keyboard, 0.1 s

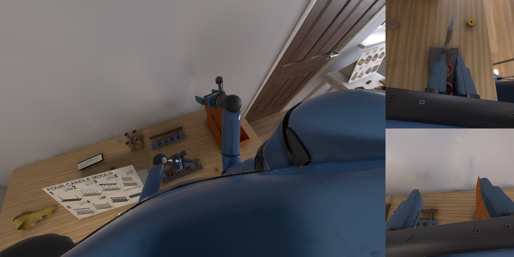R 71 525 506, -39 55 74, 88 0 47, 94. L -14 816 212, 69 71 14, 20 0 -98, 16. Base. Camera 1739, 0 87 49, 100 0 0

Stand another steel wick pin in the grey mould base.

L> a9 r8 q1
